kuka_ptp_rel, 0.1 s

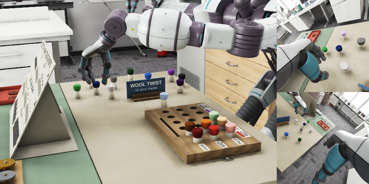R joints 109 83 -23 135 -84 104 -131, 470 -364 1157, 0 0 -100, 100 0 0, 119, tips 21 -14 152, 30 130 154, 6 130 155. L joints 127 23 -82 66 100 -63 -20, 929 -22 949, -1 -1 -100, -48 88 0, 39, tips 21 -28 153, 34 -88 155, 9 -88 155. Torso joints 289. Base. Camera 1621 1328 1366, -52 -80 -30, -83 55 -4

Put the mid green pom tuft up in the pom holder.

R: PTP_REL {A1 -0.15, A2 0.20, A3 0.00, A4 0.08, A5 0.03, A6 -0.21, A7 -0.03}
L: PTP_REL {A1 0.05, A2 -2.82, A3 -0.08, A4 -3.02, A5 -0.14, A6 0.18, A7 -0.29}
L: GRIP(39.8)
